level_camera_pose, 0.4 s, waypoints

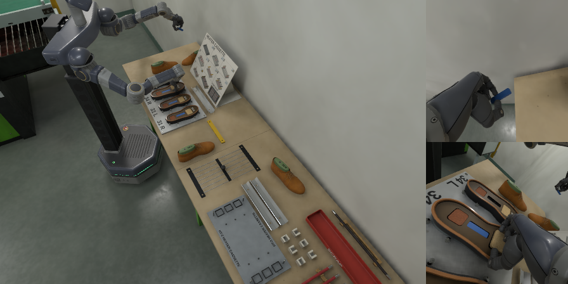R -293 1239 1421, 1 100 -1, -44 2 90, 26, tips 16 19 106, 16 76 107, 7 44 68, -10 41 60, -22 41 55. L -281 1124 1946, 2 100 2, -59 3 -81, 3, tips 17 -33 106, 18 -59 108, 6 -43 68, -10 -41 61, -22 -40 55. Base. Camera 2129, -2 79 61, 100 2 0
R427810605501600499456502590026t500500500i500500500m500500500r500500500l500500500 L430781737502600502441503419003t500500500i500500500m500500500r500500500l500500500 B500500500

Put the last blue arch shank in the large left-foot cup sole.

R427810605501600499456501590026t499499500i500501500r500500501 L430781737502600503441503419000t500499499i501502499
